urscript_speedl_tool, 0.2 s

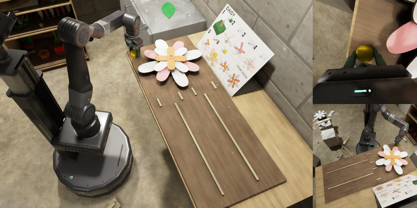R -123 1025 1063, 0 100 0, 69 0 -72, 52. Base. Camera 1873, 0 83 56, 100 -1 0

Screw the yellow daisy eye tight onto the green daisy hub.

speedl(in_tool([-0.003, 0.001, -0.107, -0.01, -0.01, 0.02]), a=5)
rq_move(157)
set_base([0.000, 0.000, 0.00])
